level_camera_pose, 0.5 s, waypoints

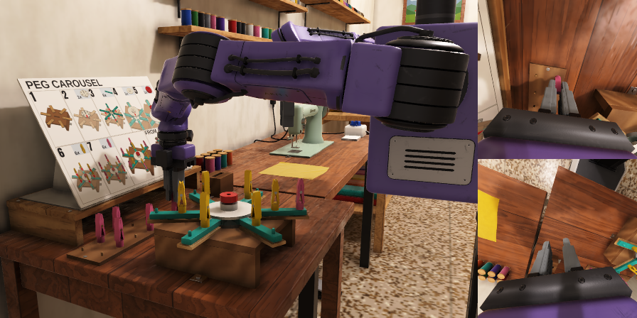R 127 130 1092, 0 100 0, 7 0 -100, 24. L -154 285 939, 0 100 -1, 89 0 -45, 11. Base. Camera 346, 0 21 98, 100 1 0
R532532523500600500507500400024 L462571485500600499589500455011 B500500500

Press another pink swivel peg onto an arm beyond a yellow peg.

L462565485500600499589500455000
